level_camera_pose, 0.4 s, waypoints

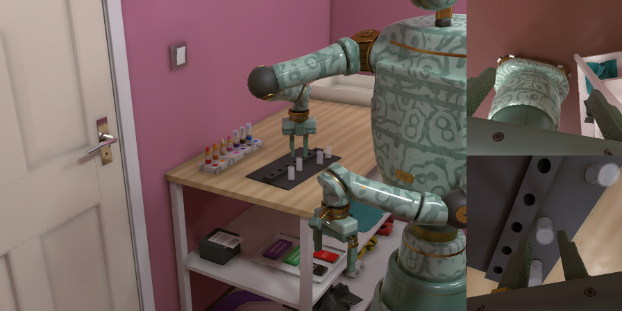R 194 727 1782, 1 100 -1, 100 -1 -2, 31. L 222 784 1222, 0 100 0, -55 0 84, 110. Base. Camera 801, -2 38 93, 100 4 0
R548682695501600499600499498031 L556696555500600500445500584110 B500500500

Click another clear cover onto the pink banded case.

R549691696501600499600499498031
